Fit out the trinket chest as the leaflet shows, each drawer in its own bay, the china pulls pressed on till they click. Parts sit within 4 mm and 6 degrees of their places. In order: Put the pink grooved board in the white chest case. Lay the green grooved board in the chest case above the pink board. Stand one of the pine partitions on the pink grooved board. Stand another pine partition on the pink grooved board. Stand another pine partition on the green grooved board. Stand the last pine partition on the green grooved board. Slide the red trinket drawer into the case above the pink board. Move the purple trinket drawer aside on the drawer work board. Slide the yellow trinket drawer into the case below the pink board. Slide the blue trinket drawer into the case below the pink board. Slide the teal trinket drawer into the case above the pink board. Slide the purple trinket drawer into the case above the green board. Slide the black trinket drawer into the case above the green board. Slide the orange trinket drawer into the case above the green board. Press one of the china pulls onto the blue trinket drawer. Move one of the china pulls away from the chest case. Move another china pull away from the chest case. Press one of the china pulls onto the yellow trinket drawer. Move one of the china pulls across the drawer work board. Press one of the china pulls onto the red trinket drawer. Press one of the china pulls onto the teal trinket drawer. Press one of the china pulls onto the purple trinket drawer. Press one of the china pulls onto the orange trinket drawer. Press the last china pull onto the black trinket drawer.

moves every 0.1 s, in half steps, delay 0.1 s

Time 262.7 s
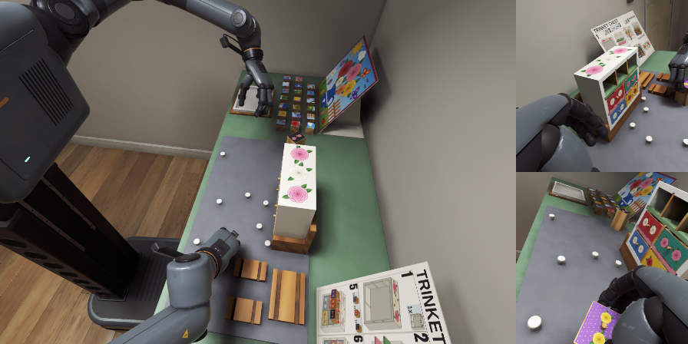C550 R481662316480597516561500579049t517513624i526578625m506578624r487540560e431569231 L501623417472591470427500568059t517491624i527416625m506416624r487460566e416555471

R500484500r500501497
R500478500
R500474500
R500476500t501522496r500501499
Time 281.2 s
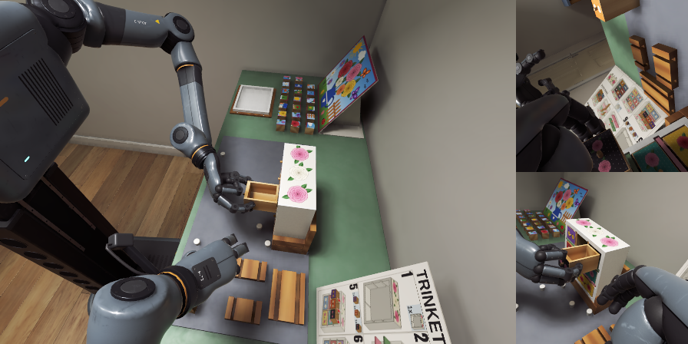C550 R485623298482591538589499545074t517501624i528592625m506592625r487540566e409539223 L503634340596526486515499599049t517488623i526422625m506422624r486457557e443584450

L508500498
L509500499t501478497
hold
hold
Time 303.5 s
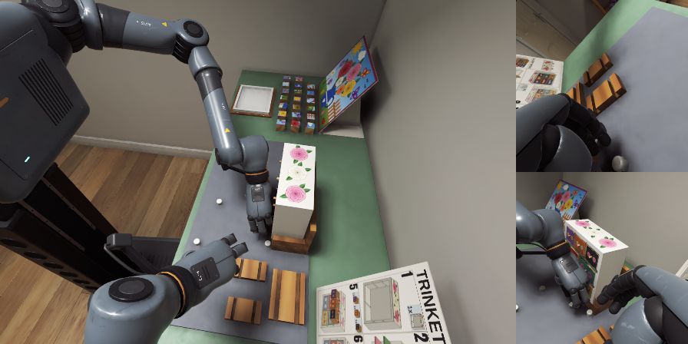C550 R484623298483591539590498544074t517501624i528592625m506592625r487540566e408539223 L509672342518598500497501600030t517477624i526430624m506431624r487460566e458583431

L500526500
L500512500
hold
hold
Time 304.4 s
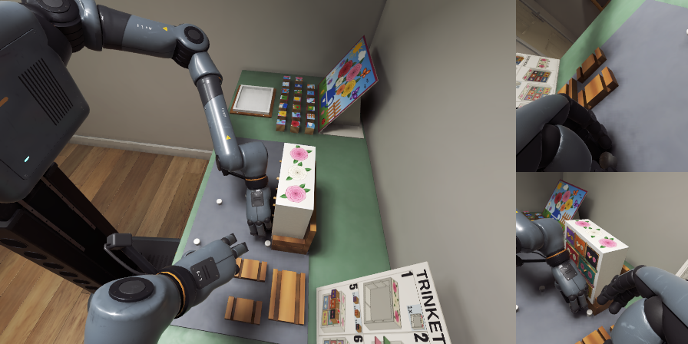C550 R484623298483591539590498544074t517501624i528592625m506592625r487540566e408538223 L509675342518598500497501600019t517470623i525434624m506436624r487460566e458584430

Li500504500m500505500
Lt500497500i500504500m500505500
Lt500497500i500504500m500505500
Lt500497500i500504500m500505500
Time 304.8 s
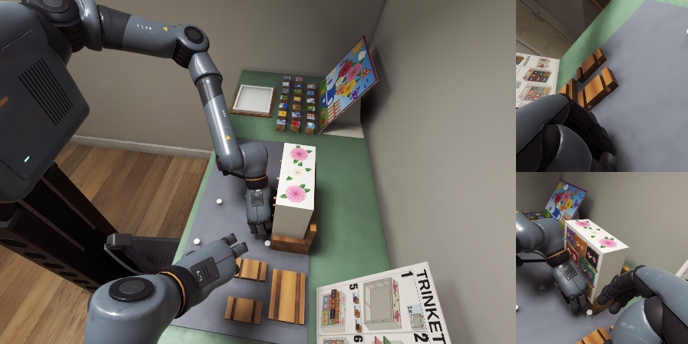C550 R484623298483591539590498544074t517501624i528592625m506592625r487540566e408538223 L509675342518598500497501600011t517468623i525439625m506442625r487460566e458584430

Lt500501500i500501500m500501500
Lt501487496i500505498m500505497r500500499
Lt503474490i499511496m500511494r500500497
Lt504466484i499516493m500515491
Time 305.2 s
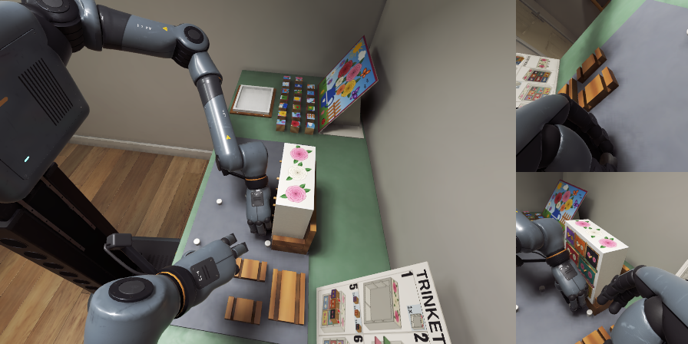C550 R484623298483591539590498544074t517501624i528592625m506592625r487540566e408538223 L509675342518598500497501600007t517465623i525440624m506444624r487460565e458584430

Lt504469485i499517493r500500497
Lt504469485i499518493m500516492r500500497
L500494500r500500497
L500488500r500500497
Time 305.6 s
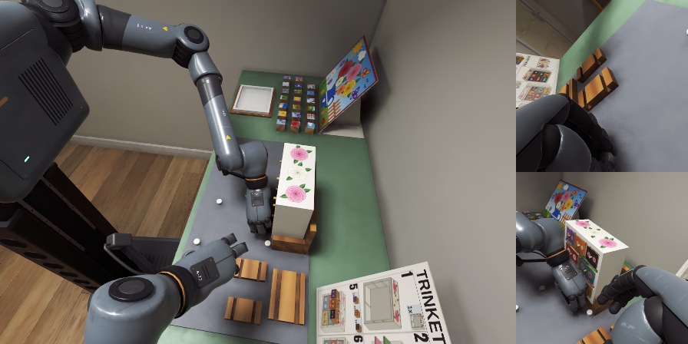C550 R484623298483591539590498544074t517501624i528592625m506592625r487540566e408538223 L509675342518598500497501600005t517464622i525440624m506444624r487460561e458584430

L500480500
L500476500r500499497
L500476500
L500480500
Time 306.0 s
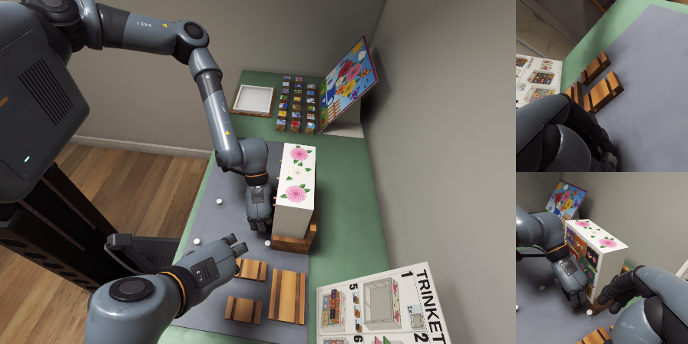C550 R484623298483591539590498544074t517501624i528592625m506592625r487540566e408538223 L509670342518598500497501600005t517464622i525440624m506444624r487459558e458581432

L500488500r500499499
hold
hold
L484482508505506490500
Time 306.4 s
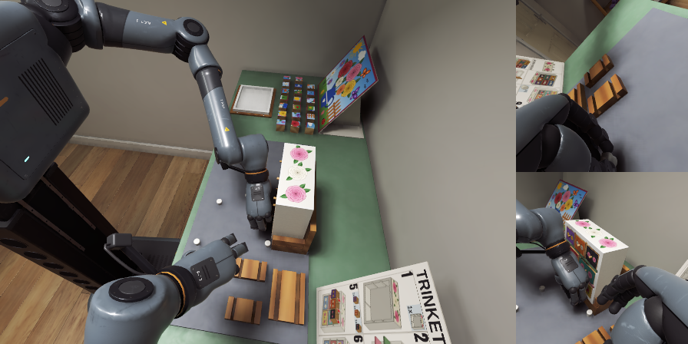C550 R484623298483591539590498544074t517501624i528592625m506592625r487540566e408538223 L509669342518598500497501600005t517464622i525440624m506444624r487458557e458581432

L468462517512514478500
L458452524516520469500
L456450527519524462500
L461454529521526459500
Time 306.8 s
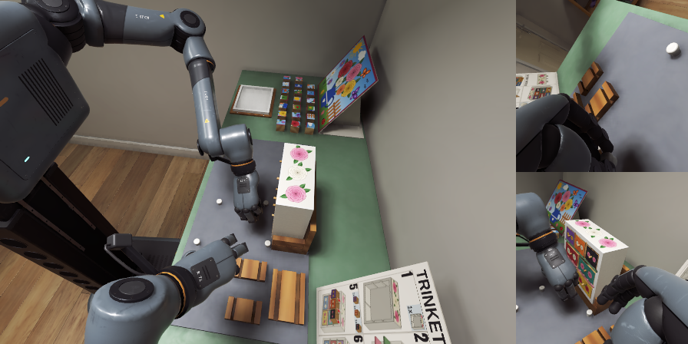C550 R484623298483591539590498544074t517501624i528592625m506592625r487540566e408538223 L501657348544589508512486598005t517464622i525440625m506444624r487458557e453577442

L466462528523526458500
L473470528523528458500
L479478527522528456500
L486484527522528456500
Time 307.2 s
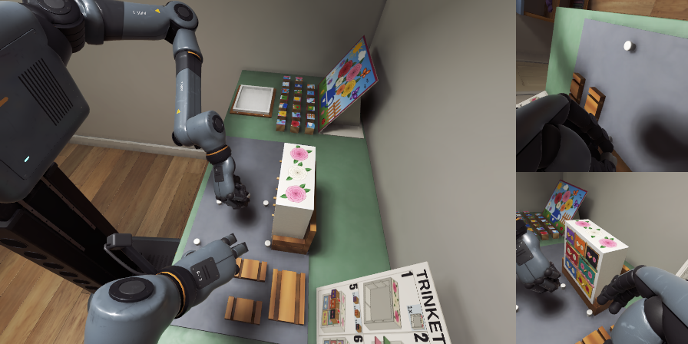C550 R484623298483591539590498544074t517501624i528592625m506592625r487540566e408538223 L496651354572568509523464590005t517464622i525440625m506444624r487458557e447577450

L492492529523528458500
L498498527523528458500
L502504527522528456500
L508510528522526456500
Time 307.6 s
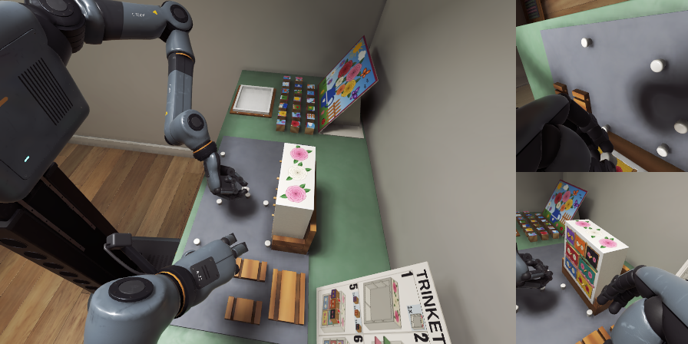C550 R484623298483591539590498544074t517501624i528592625m506592625r487540566e408538223 L496649359590544502525444579005t517464622i525440625m506444624r487458557e441579454

L512518528522526456500
L521524527522528456500
L528530527522528456500
L536538525521528459500
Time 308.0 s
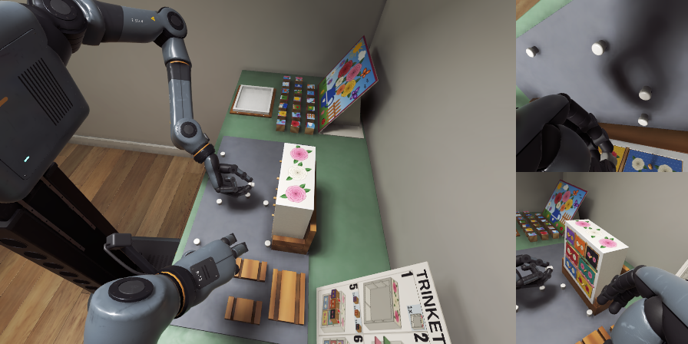C550 R484623298483591539590498544074t517501624i528592625m506592625r487540566e408538223 L501653365598513488518424563005t517464622i525440625m506444624r487458557e436584456

L543544520519526462500e490532492
L547540516516520469500t505470486i498519492r500499499
L546532509512514478500
L539518502508508486500
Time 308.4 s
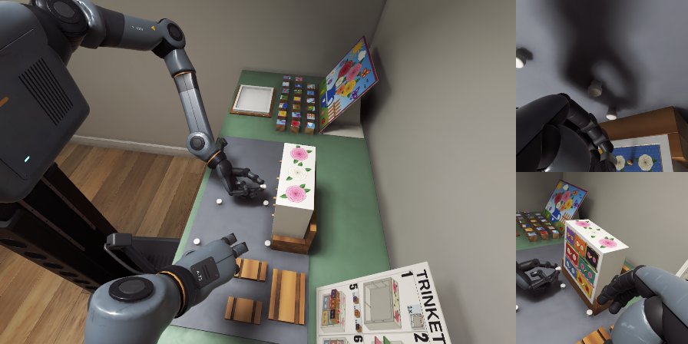C550 R484623298483591539590498544074t517501624i528592625m506592625r487540566e408538223 L511661368596492473508414550005t517464623i525440624m506445624r486457556e435591454

L528506499
L515500498
hold
hold
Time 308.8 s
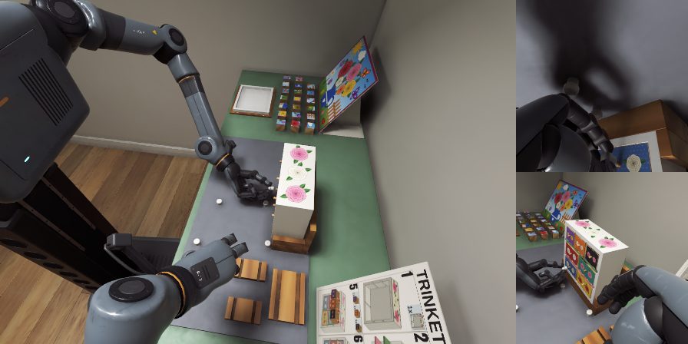C550 R484623298483591539590498544074t517501624i528592625m506592625r487540566e408538223 L515662367595490471506413549005t517464623i525440624m506445624r486457556e436593452

hold
L503498501501504506500
L506496501503504512500
L506498501501502509500
L503500498
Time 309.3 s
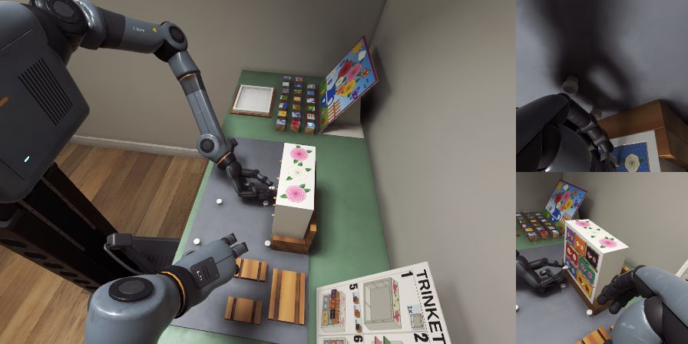C550 R484623298483591539590498544074t517501624i528592625m506592625r487540566e408538223 L516662368595496470511413548005t517464623i525440624m506445624r486457556e437590453

L504500500
L506498499
L506500499
L506500499
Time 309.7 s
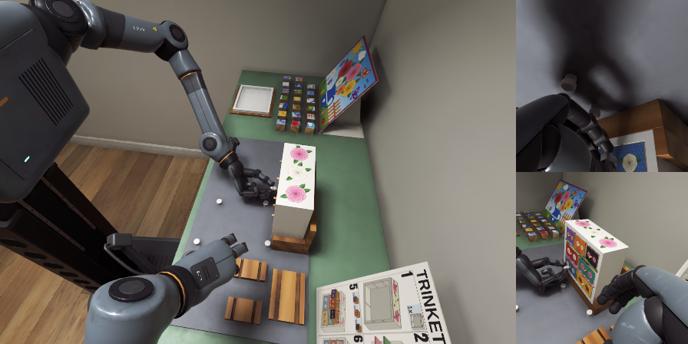C550 R484623298483591539590498544074t517501624i528592625m506592625r487540566e408539223 L517662367595496470512413549005t517464623i525440624m506445624r486457556e437591452

hold
hold
hold
L504500500
L511500498
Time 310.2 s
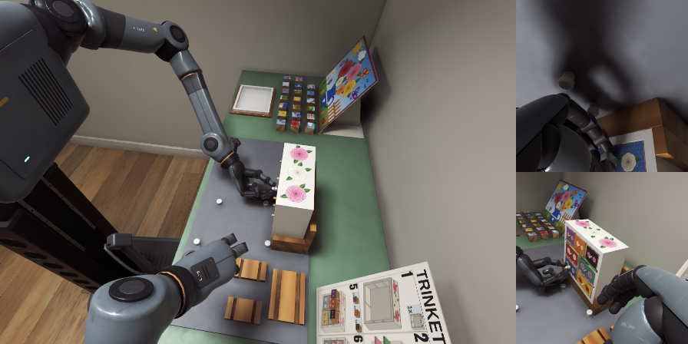C550 R484623298483591539590498544074t517501624i528592625m506592625r487540566e408538223 L517662367595496470512413549005t517464623i525440624m506445624r486457556e437591452

L513500499
L516500499
L521500499500500500500
L522500498
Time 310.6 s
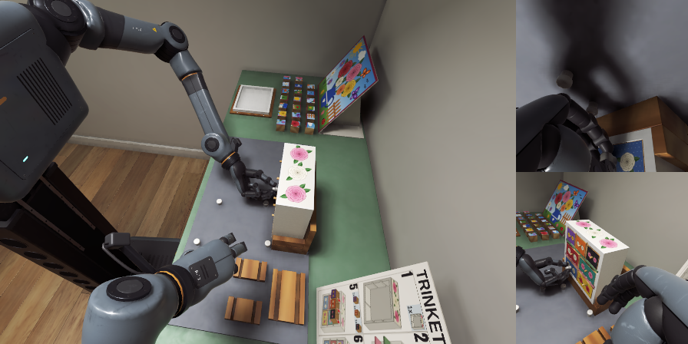C550 R484622298483591539590498544074t517501624i528592625m506592625r487540566e408538223 L518662367595496469512413549005t517464623i525440624m506445624r486457556e438591451

L522500498
L522500498t504468485i499517493
hold
L521500499
L514500501
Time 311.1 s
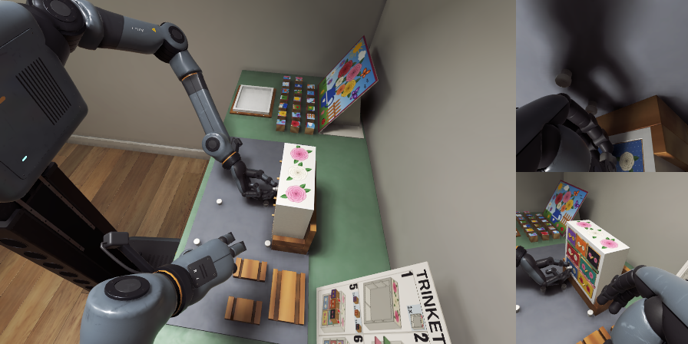C550 R483622298483591538590498544074t517501624i528592625m506592625r487540566e408539223 L518662367595496469512413549005t517464623i525440624m506445624r486457556e438591451

L507500500
L501500502
L495500503
L492500502
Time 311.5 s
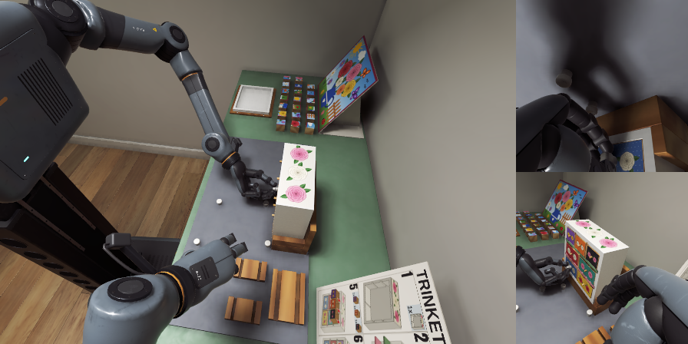C550 R484623298483591539590498544074t517501624i528592625m506592625r487540566e408539223 L518662367595496469512413549005t517464623i525440624m506445624r486457556e438591452

L491500501
L494500501
hold
R501500502
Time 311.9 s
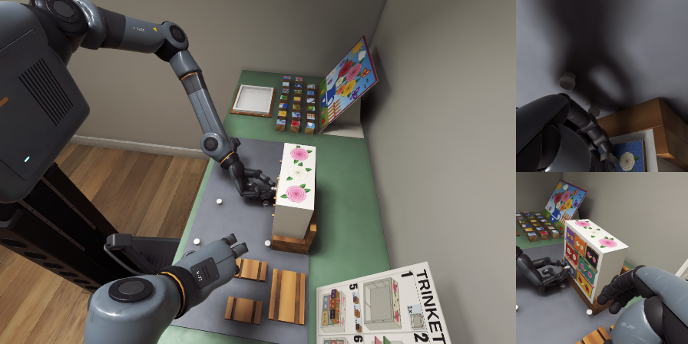C550 R484623298483591539590498544074t517501624i528592625m506592625r487540566e408538223 L517662367595496469512413548005t517464623i525440624m506445624r486457556e437591452

hold
R500500500
R499500498 L504500500
L509500499
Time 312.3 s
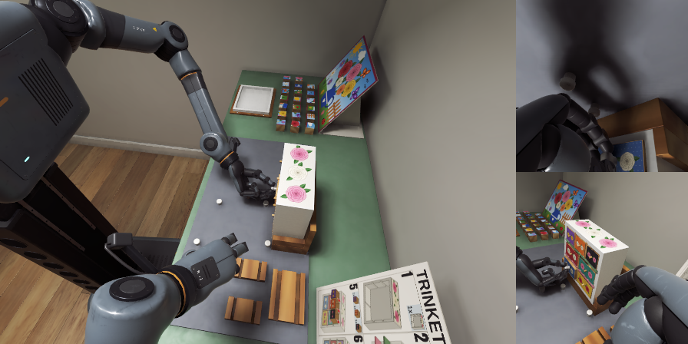C550 R484623298483591539590498544074t517501624i528592625m506592625r487540566e408538223 L517662367595496469512413548005t517464623i525440624m506445624r486457556e437591452

L511500498
hold
L503500501
hold
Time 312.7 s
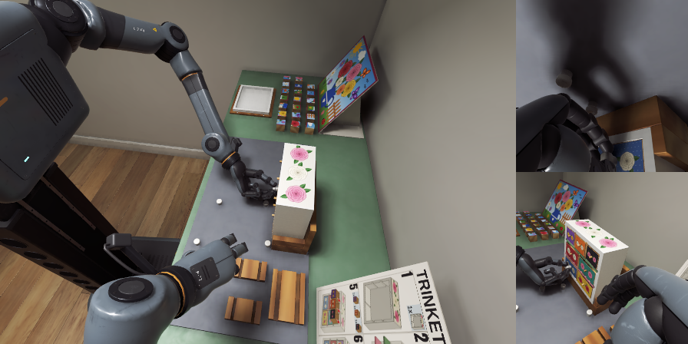C550 R484623298483591539590498544074t517501624i528592625m506592625r487540566e408539223 L518662367595496469512413548006t517465623i525440625m506444624r486457556e437591452

hold
Lt502484494i499509497m500508496
Lt499500500i500501500m500501500
Lt500501500i500499500m500499500
Lt500501500i500499500m500499500
Lt500501500i500498500m500498500
Lt500502500i500497500m500497500
Lt500507500i501492500m500489500r500501504
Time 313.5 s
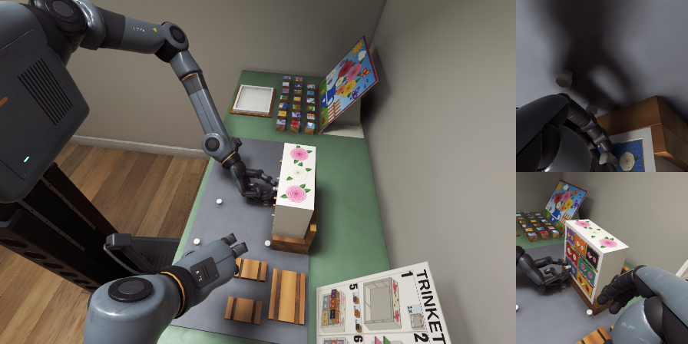C550 R484623298483591539590498544074t517501624i528592625m506592625r487540566e408539223 L518662367595496469512413548011t517467623i525437625m506442625r486457556e437591452

Lt500507500m500488499r500503506
Lt500504501i500497500m500492500r500502507
Li500501500m500499500r500501506
Li500502500r500500504
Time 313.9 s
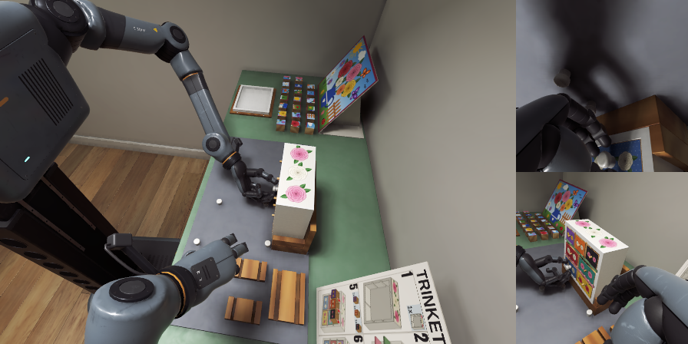C550 R484623298483591539590498544074t517501624i528592625m506592625r487540566e408539223 L519662367595496469512413548026t517474624i526431625m506431624r487460563e438591452

Lr500500503
hold
hold
L485500502t500504500i500496500m500496501
L472496503498498504500
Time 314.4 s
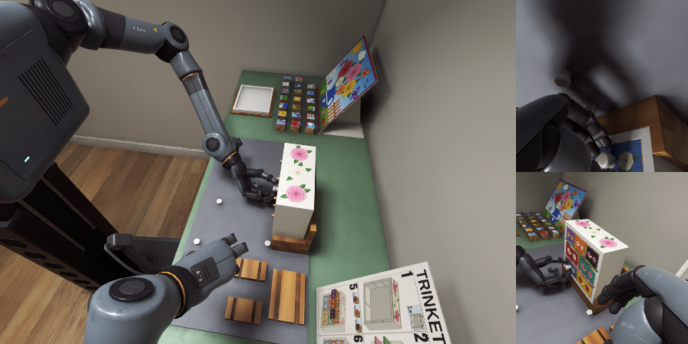C550 R484623298483591539590498544074t517501624i528592625m506592625r487540566e408539223 L518662367595496469512413548024t517473624i525433625m506432624r487460567e437591452

L466490502492494510500m500497500
L468482498485488514500e496484512
L478480495476482522500e497484511
L490476492470478528500
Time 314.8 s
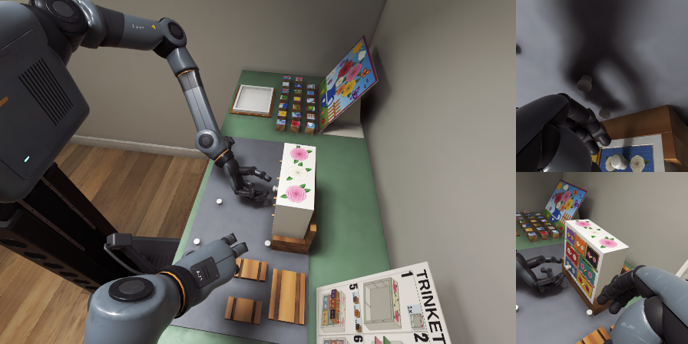C550 R484623298483591539590498544074t517501624i528592625m506592625r487540566e408539223 L511660367597502476516419557032t517477624i526429625m506429625r487460567e436588455

L496478490468476532500
L496484490466474533500
L496490490466474533500
L499494491466474533500
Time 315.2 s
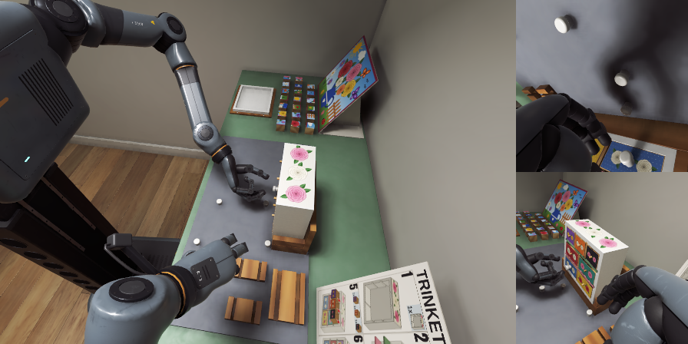C550 R484623298483591539590498544074t517501624i528592625m506592625r487540566e408539223 L510656366597522491521441578032t517477624i526429625m506429625r487460567e435586456

L499498491466474533500
L499502491466474533500
L496508490468476532500
L499512491468476532500
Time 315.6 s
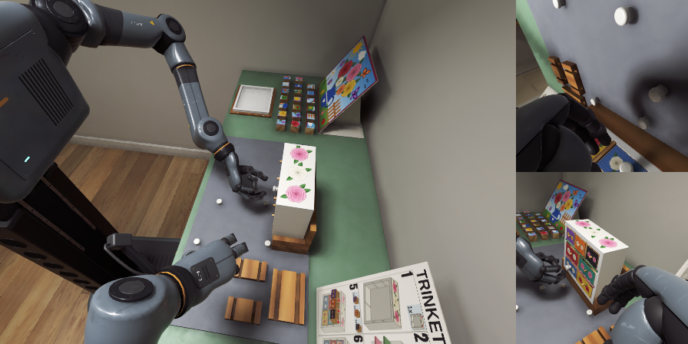C550 R484623298483591539590498544074t517501624i528592625m506592625r487540566e408539223 L510657364589545501515468593032t517477624i526429625m506429625r487460567e434588456

L500518493468476532500
L500522493468476529500
L500524496474480526500
L501520497479486520500
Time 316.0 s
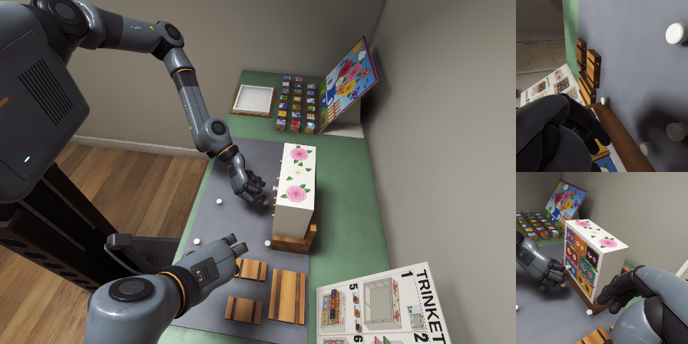C550 R484623298483591539590498544074t517501624i528592625m506592625r487540566e408539223 L509662363576565503502493600032t517477624i526429625m506429625r487460567e432594454

L502512499489492509500
hold
hold
hold
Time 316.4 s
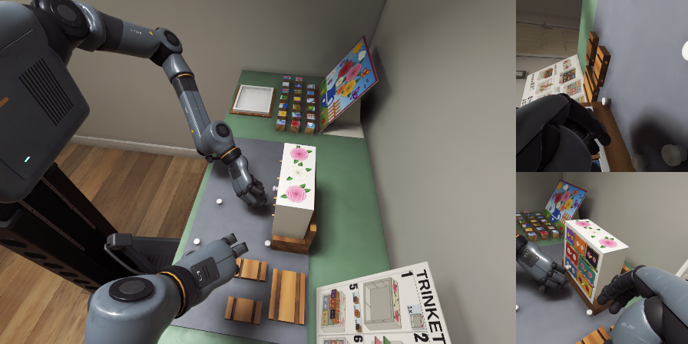C550 R484623298483591539590498544074t517501624i528592625m506592625r487540566e408539223 L509664362571570502497500600032t517477624i526429625m506429625r487460567e431596454

L504516502
L508532502500498500500
L513542502
L512542500
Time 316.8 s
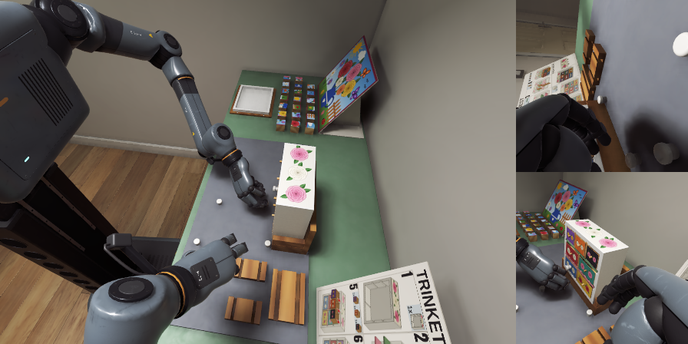C550 R484623298483591539590498544074t517501624i528592625m506592625r487540566e408539223 L510669363571570503496500600032t517477624i526429625m506429625r487460567e430600451

L510534501
L507522500
L503512501
hold
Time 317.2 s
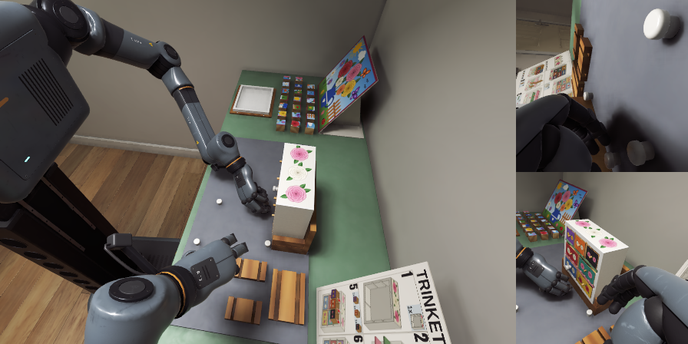C550 R484623298483591539590498544074t517501624i528592625m506592625r487540566e408539223 L513675363571570502497500600032t517477624i526429625m506429625r487460567e429605448

L500502500501500502500
hold
hold
Lt500495499i500502500m500503500
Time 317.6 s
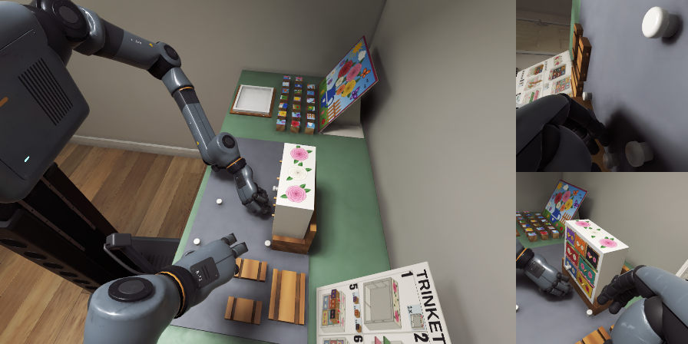C550 R484623298483591539590498544074t517501624i528592625m506592625r487540566e408539223 L513675363571570503497500600031t517477624i526430625m506429625r487460567e429604448

Lt500493499i500505500m500505500
Lt500494500m500505500
Lt500496500i499506500m500505500
Lt500497500i499506500m500505500
